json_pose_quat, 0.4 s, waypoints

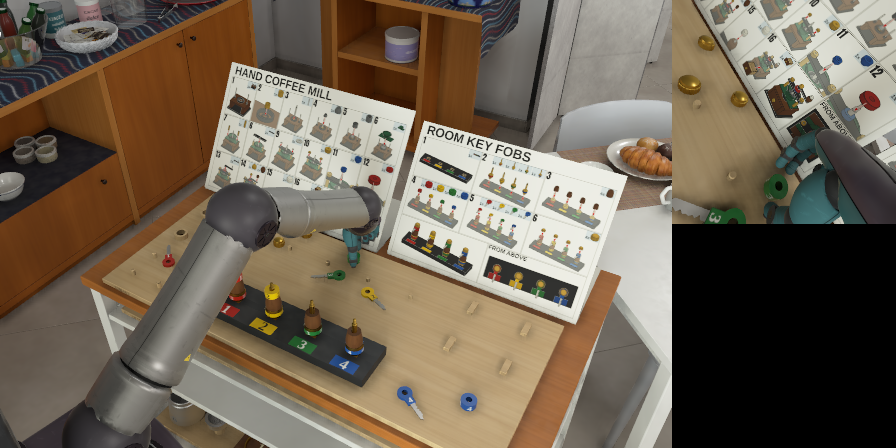R 705 132 852, 0 0 -100, 75 66 0, 41, tips 16 19 124, 23 75 126, 6 75 125, -10 40 66, -22 39 59. Base. Camera -104 -610 1783, 56 55 -61, 69 -72 -1
{"arm": {"position": [0.705, 0.132, 0.852], "rotation": [0.000, -0.411, -0.911, 0.002], "gripper": 0.041, "thumb": [0.016, 0.019, 0.124], "index": [0.023, 0.075, 0.126], "middle": [0.006, 0.075, 0.125], "ring": [-0.010, 0.040, 0.066], "little": [-0.022, 0.039, 0.059]}, "base": [0.000, 0.000, 0.000]}

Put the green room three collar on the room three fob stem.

{"arm": {"position": [0.705, 0.132, 0.846], "gripper": 0.039, "thumb": [0.015, 0.022, 0.124], "index": [0.023, 0.073, 0.125], "middle": [0.006, 0.072, 0.125], "little": [-0.021, 0.040, 0.058]}}
